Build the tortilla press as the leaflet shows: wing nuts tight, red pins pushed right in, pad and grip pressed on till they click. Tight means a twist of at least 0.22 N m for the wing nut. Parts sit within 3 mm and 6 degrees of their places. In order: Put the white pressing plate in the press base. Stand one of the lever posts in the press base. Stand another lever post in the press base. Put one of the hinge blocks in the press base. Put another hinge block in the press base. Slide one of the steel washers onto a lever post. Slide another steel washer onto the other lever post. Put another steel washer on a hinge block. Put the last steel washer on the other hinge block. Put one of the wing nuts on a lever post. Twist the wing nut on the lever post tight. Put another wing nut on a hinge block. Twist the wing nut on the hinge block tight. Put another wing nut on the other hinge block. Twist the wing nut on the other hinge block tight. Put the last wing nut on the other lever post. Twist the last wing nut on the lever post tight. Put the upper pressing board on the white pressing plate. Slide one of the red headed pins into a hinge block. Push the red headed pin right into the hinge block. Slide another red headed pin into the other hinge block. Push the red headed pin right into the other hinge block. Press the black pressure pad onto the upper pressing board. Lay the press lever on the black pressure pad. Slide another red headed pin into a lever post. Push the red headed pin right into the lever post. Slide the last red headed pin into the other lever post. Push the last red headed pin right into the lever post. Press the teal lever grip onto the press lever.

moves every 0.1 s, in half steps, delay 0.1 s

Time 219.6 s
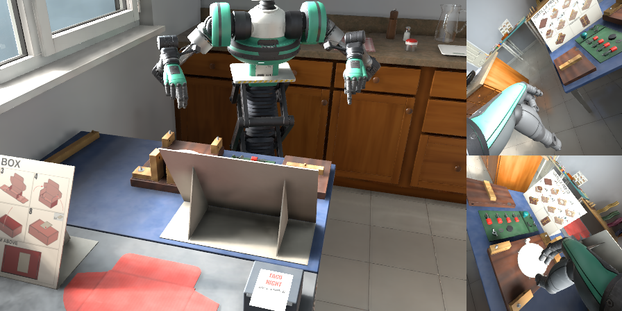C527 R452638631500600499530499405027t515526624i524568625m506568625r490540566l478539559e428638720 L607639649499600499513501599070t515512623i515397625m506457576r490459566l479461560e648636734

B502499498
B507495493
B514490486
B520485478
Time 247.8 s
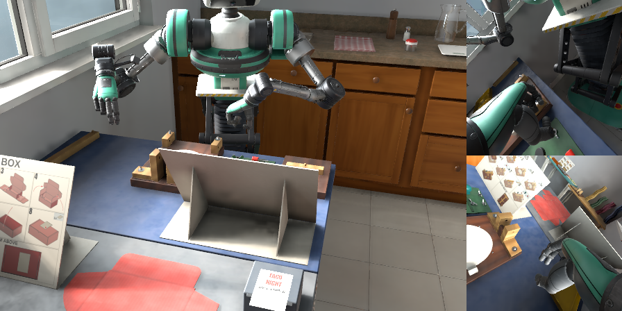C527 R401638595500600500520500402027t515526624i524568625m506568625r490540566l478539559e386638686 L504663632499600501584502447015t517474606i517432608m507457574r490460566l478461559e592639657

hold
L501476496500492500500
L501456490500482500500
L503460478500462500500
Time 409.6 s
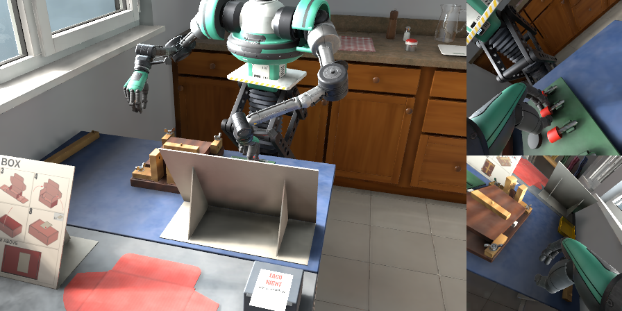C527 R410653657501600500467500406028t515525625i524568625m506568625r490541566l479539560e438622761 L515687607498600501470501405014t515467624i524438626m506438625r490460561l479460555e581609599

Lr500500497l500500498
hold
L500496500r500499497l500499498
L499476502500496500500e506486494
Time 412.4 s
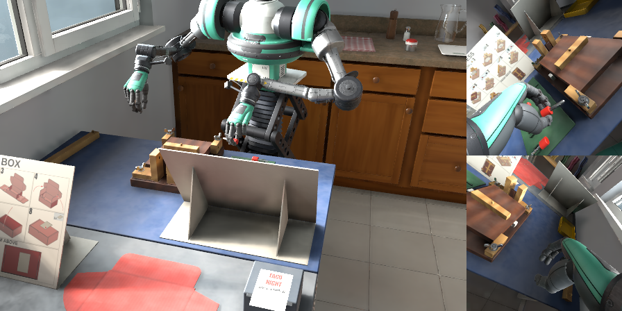C527 R411653657501600500467500406028t515525625i524568625m506568625r490541566l479539560e438622761 L500670620497600502543499590014t515467624i524438626m506438625r490458556l478458551e594626613

L495542507499470497500
L499534504499486497500
L500518500
L500508500
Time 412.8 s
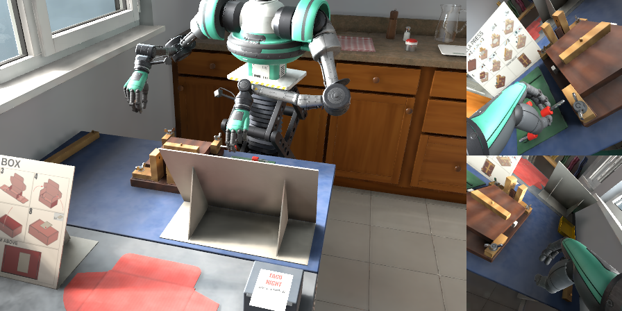C527 R411653657500600500467500406028t515525625i524568625m506568625r490541566l479539560e438622761 L499677621498600501530499596014t515467624i524438626m506438625r490458556l478458551e590631617

L500502500500500500500
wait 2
L500500500
Lt503479492m499509496r500499500
hold
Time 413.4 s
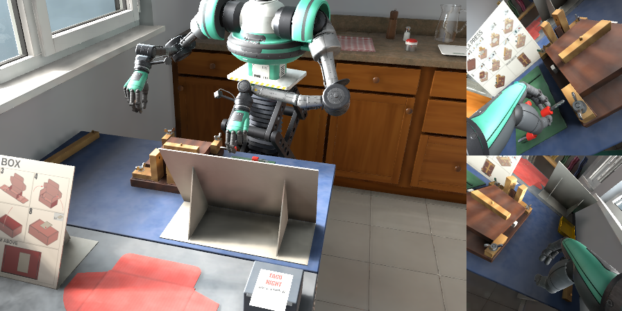C527 R411653657501600500467500406028t515525625i524568625m506568625r490541566l479539560e438622761 L499677621498600502530499596014t515467624i524438626m506438625r490458556l478458551e590631617

hold
L497500501
L495500502501500498500
L493500502
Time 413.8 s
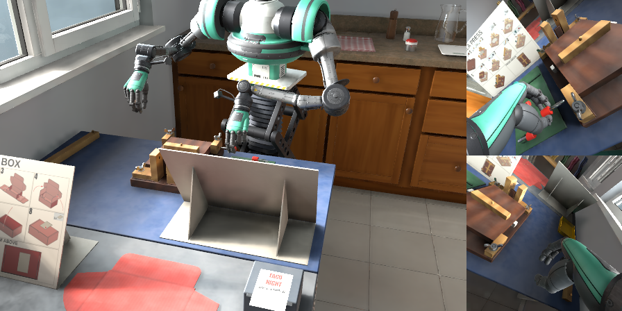C527 R411653657500600500467500406028t515525625i524568625m506568625r490541566l479539560e438622761 L498677621498600502530499596014t515467624i524438626m506438625r490457556l478458551e589631617

L493500502
L493500502
L493498502
L495498502
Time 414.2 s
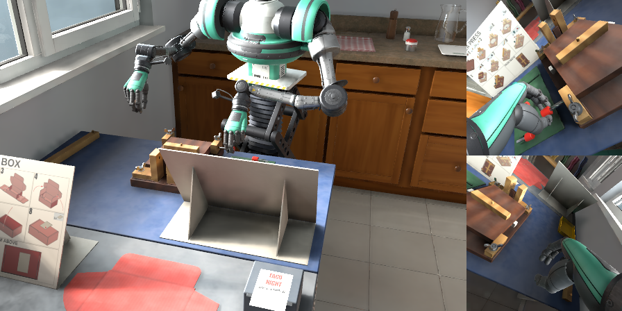C527 R411653657501600500467500406028t515525625i524568625m506568625r490541566l479539560e438622761 L497677622499600502530499596014t515467624i524438626m506438625r490457556l478458551e587632617

L495500502
L495500502
L495498502
L493498502
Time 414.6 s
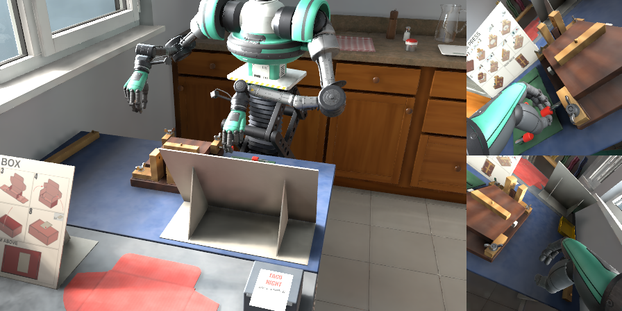C527 R410653657501600500467500406028t515525625i524568625m506568625r490541566l479539560e438622761 L496677622498600502530499596014t515467624i524438626m506438625r490457556l478458551e586632617

L490500503
L490500503
L490500503
L490500503
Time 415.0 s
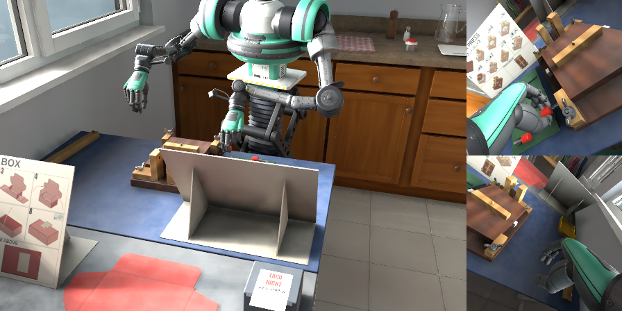C527 R410653657501600500467500406028t515525625i524568625m506568625r490541566l479539560e438622761 L494677623499600502530499596014t515467624i524438626m506438625r490457556l478458551e584633618

L490500503
L490500503i498512496m500509497
L489498502
L489498502
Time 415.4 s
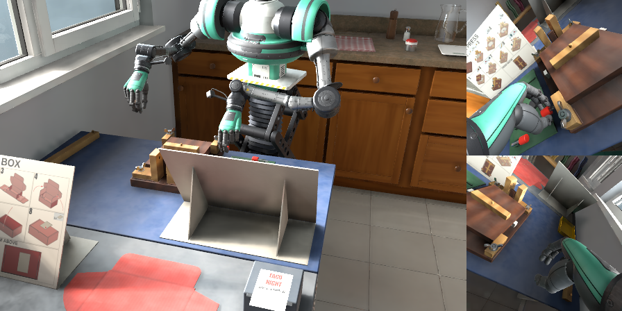C527 R410653657500600500467500406028t515525625i524568625m506568625r490541566l479539560e438622761 L491677623499600502530499596014t515467624i524438626m506438625r490457556l478458551e581633618

L490500503
L490500503
L490500505
L490498503
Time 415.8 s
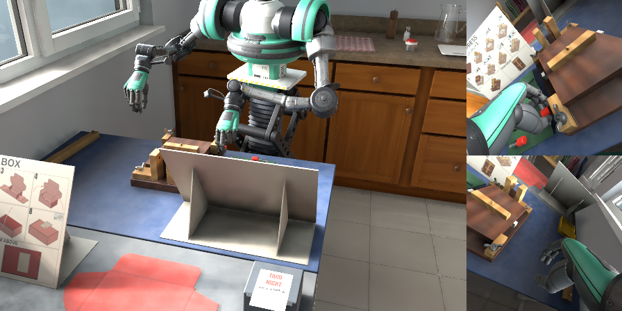C527 R411653657500600500467500406028t515525625i524568625m506568625r490541566l479539560e438622761 L489678624499600502529499596014t516467624i524438626m506438625r490457556l478458551e579634619

L495498502
Le496496494
hold
hold
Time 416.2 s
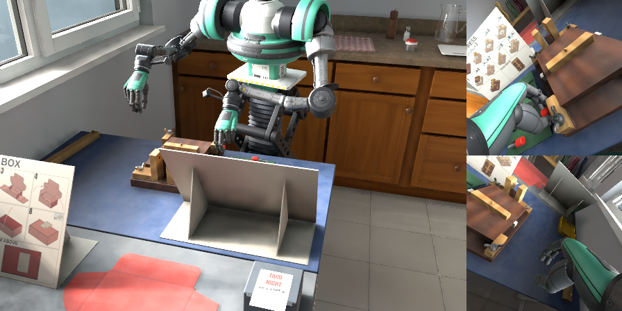C527 R411653657501600500467500406028t515525625i524568625m506568625r490541566l479539560e438622761 L488677624499600502529499596014t516467624i524438626m506438625r490457556l478458551e578634618

Lt501488497i499507498m500505498
Lt500499500i500501500m500501500
Lt500501500i500499500m500499500
Lt500501500i500498500m500498500
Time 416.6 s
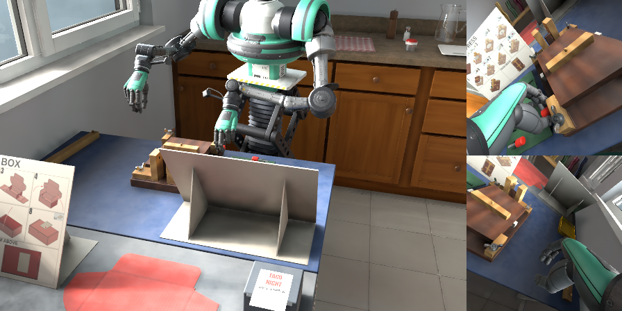C527 R410653657501600500467500406028t515525625i524568625m506568625r490541566l479539560e438622761 L488677624499600502530499596017t516469625i524436626m506437626r490457556l478458551e578634618

Lt500501500i500498500m500498500
Lt500502500i500498500m500497500
Lt500506500i500495500m500495500r500502502l500501502
Lr500501504l500501503
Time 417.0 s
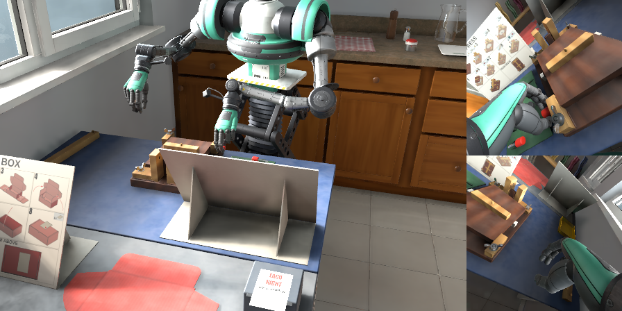C527 R410653657500600500467500406028t515525625i524568625m506568625r490541566l479539560e438622761 L488677624499600502530499596024t516472625i524433626m506433626r490458557l478459552e578634618

L500500500t499504500r500503505
Lr500501506l501502504
hold
Lr500499503l501501503
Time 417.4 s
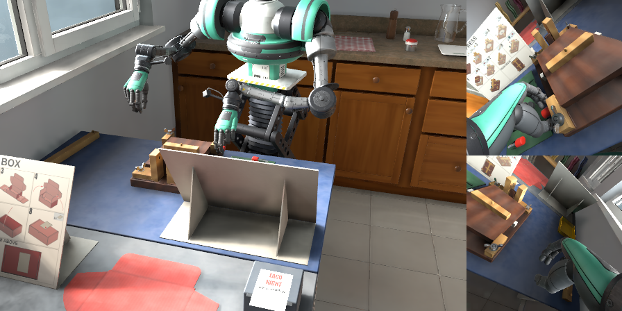C527 R410653657501600500467500406028t515525625i524568625m506568625r490541566l479539560e438622761 L488677624498600502530499596030t515476625i524430626m506431626r490460564l478461557e578634618

L509500499r500500502
L523500493r500500502l500500502
L531498485
L522500474
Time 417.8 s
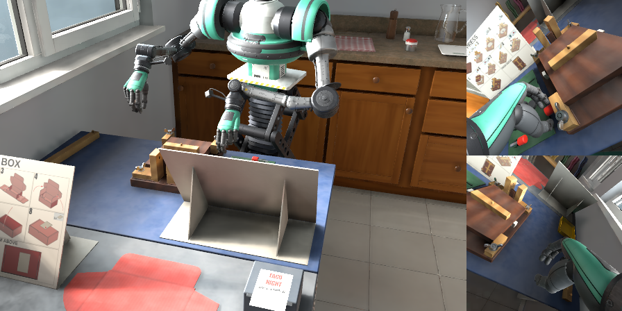C527 R410653657501600500467500406028t515525625i524568625m506568625r490541566l479539560e438622761 L492677623498600502530499596030t515476625i524430626m506431626r490460566l478461559e583633618

L506500470
L492500474
L485500482
L483500494
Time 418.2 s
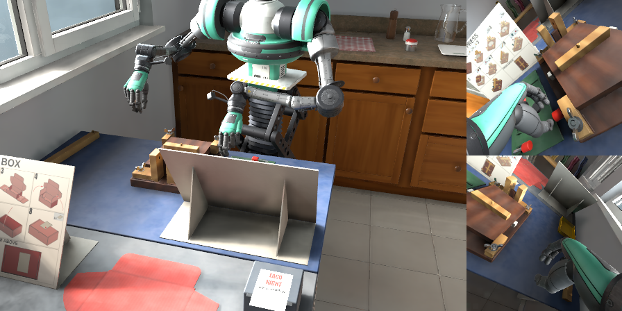C527 R410653657501600500467500406028t515525625i524568625m506568625r490541566l479539560e438622761 L492678617499600502530499595030t515476625i524430626m506431626r490460566l478461559e583632616

L487498502
L490498505
L493500502
hold
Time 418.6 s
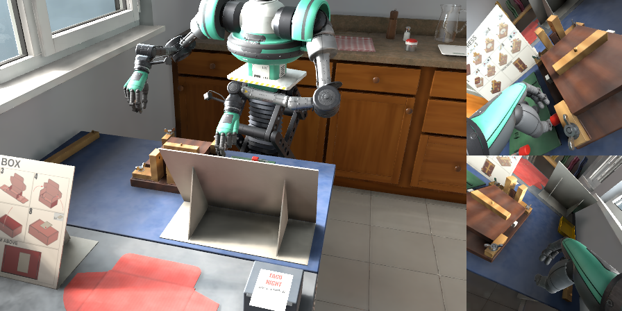C527 R411653657500600500467500406028t515525625i524568625m506568625r490541566l479539560e438622761 L490678618499600502530499595030t513476624i524430626m506431626r490460566l478461559e581632617

Lt503500500
hold
Lt504500500
R508500494 L502500501
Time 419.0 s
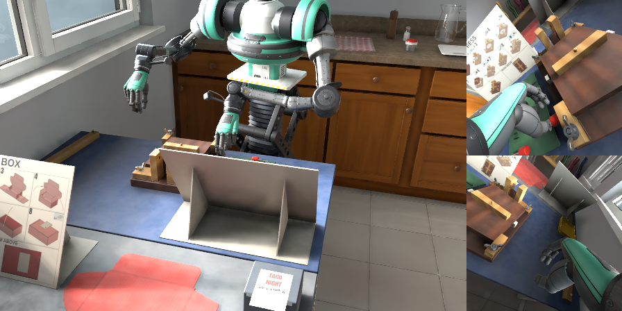C527 R411653657500600500467500406028t515525625i524568625m506568625r490541566l479539560e438622761 L489678618499600502530499595030t513476624i524430626m506431626r490460566l478461559e581632617

R527504482 L506500500t505500500
R552508467 L512488496
R576512452500498500500 L513464488500502500500e510484484
R592514441 L517442470498504499500t501500500i500501499e517472474
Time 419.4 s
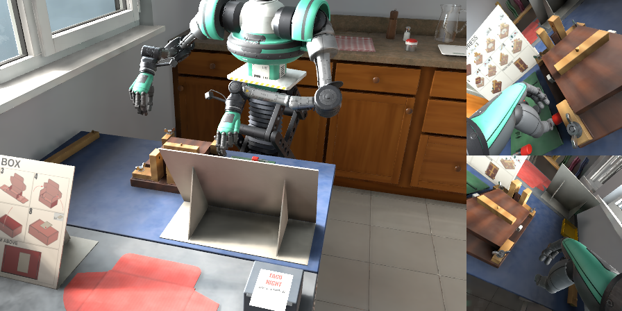C527 R421655651501600500467500406028t515525625i524568625m506568625r490541566l479539560e437625756 L491674616498600501530499595030t517476624i524430626m506431626r490460566l478461559e583631615

R600514437 L528430444500506500500t498500500e536460468
R600514437500498500500t500502500i500499500 L542430421500510500500e560448466
R601516435t500506499i500497500m500498500r500500499l500501499 L553438408500514500500t498500500
R601516435t500501500i500499500m501500500r500500501l500501500 L561444405500516500500
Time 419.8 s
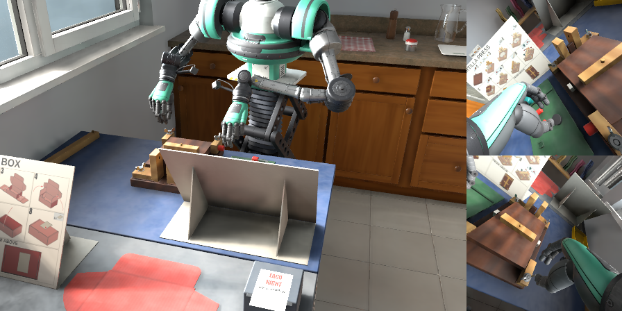C527 R442659637500600500468500405025t515527624i524567625m506568625r490541565l479539559e439634742 L500661601499600501537500593030t516476624i524431625m506431626r490460566l478461559e595620609

R602514438498498499500t500505499i500498500m500498500r500499500l500500499 L567448405500516500500
R602514438t500499500i501500500m500499500r500500501l500500501 L573450411500516500500
R600514437i501500500 L581450418500518500500
R600516437500498500500i500501500 L590450430500520500500
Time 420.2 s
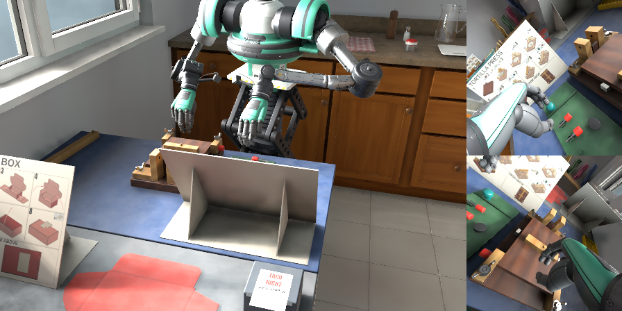C527 R464662624501600500469500405023t515529624i524566625m506566625r490540566l479539560e448643724 L515650582499600500549500587030t515476624i524431625m506431626r490460566l478461559e614605609

R599516439 L598450443500522500500
R599514439497498501500 L607450461500522500500
R600514437498498499500e540502423 L612452482502522501500
R600516437e513484414 L602462499502520501500
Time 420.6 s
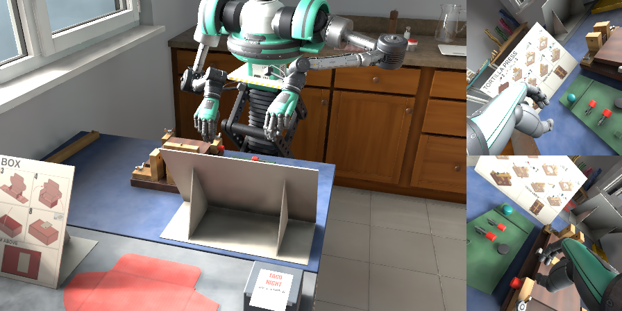C527 R486665610500600500470500404024t515528624i524567625m506566625r490541566l479539560e459646707 L537640573499600501563500578030t515476624i524431625m506431626r490460566l478461559e634580620

R598518439500498500500e522482417 L579480510500516500500
R592524441e547488432 L553498512500510500500
R589536444498498499500e559492444 L526508509502506501500
R573544453e546490459 L509510503
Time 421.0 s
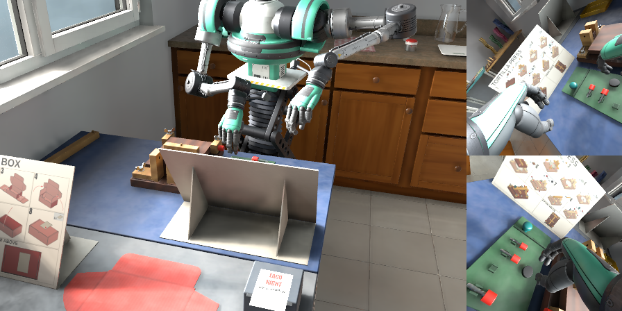C527 R506671597499600500472500404024t515528624i524567625m506566625r490541566l479539560e468643691 L549638575499600500570501572030t515476624i524431625m506431626r490460566l478461559e639565630

R547548470e518490472
R520540486e499492485
R506526496e495498496
R500514500
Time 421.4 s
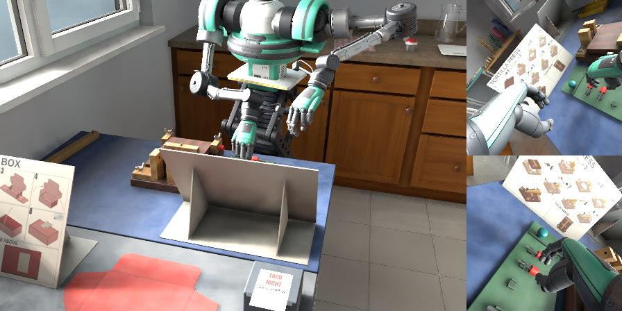C527 R513679593499600500472499404024t515528624i524567625m506566625r490541566l479539560e471641687 L550639575499600501570500572030t515476624i524431625m506431626r490460566l478461559e639565630

hold
hold
hold
hold
hold
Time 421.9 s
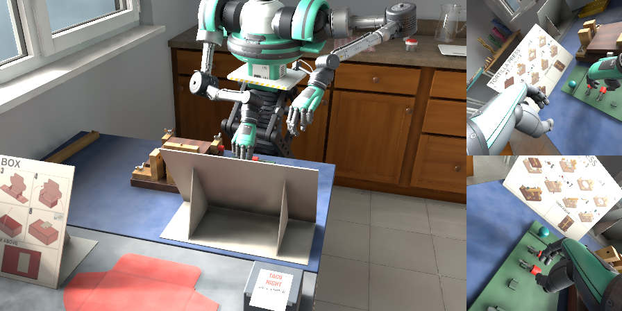C527 R513680593500600499472499404024t515528624i524567625m506566625r490541566l479539560e471641687 L550639575499600501570500572030t515476624i524431625m506431626r490460566l478461559e639565630

R501512503500498500500
R503524503
R504528501
R500524500
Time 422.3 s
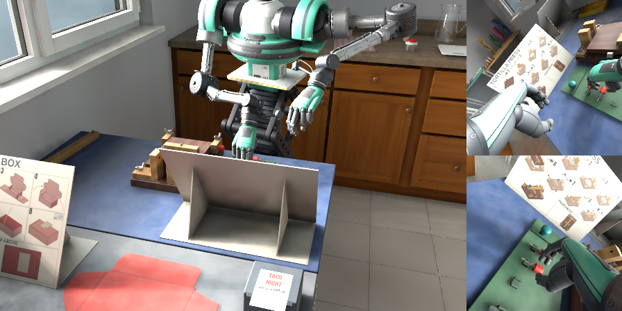C527 R514684593500600500473500404024t515528624i524567625m506566625r490541566l479539560e471641688 L550639575499600501570500572030t515476624i524431625m506431626r490460566l478461559e639565630

R500516500
R500508500
R500502500
hold
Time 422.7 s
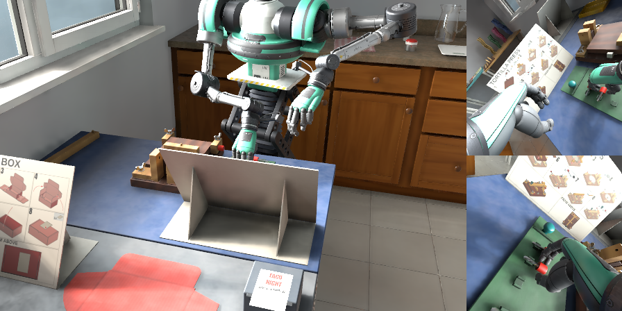C527 R514686593500600499473499404024t515528624i524567625m506566625r490541566l479539560e471642688 L550639575499600501570500572030t515476624i524431625m506431626r490460566l478461559e639565630

Rt500502500i500497500m500498500
Rt500504500i500495500m500496500
Rt500504500i500495500m500496500
Rt500504500i500495500m500496500
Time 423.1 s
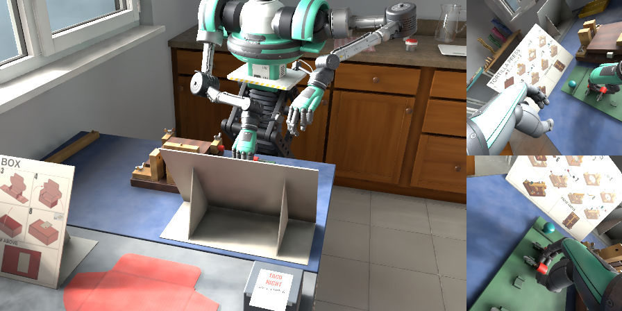C527 R514686593500600499473499404018t515530624i524563626m506563625r490541566l479539560e471642688 L550639575499600501570500572030t515476624i524431625m506431626r490460566l478461559e639565630

Rt500499500i500499500m500501500
Rt501507498i499496499m500497499r500500499l500500499
Rt501516495i498492497m500493497r500500497l500500497
Rt502521493i498489496m499490496l501500497
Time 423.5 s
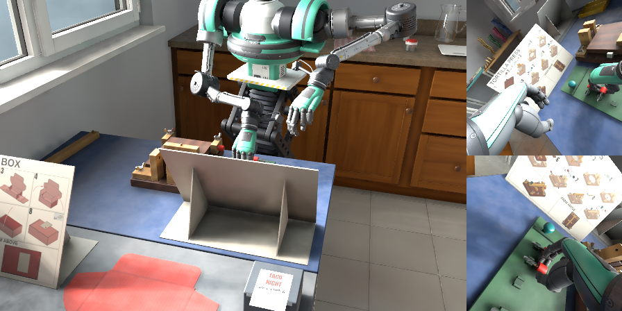C527 R514686593500600499473499404016t515531624i524562626m506562625r490541565l479539559e471642688 L550639575499600501570500572030t515476624i524431625m506431626r490460566l478461559e639565630

Rr500500497
Rt502520493i499489496r500500497l501501498
Rl500500498
Rr500500497l500500498
Rl500500498
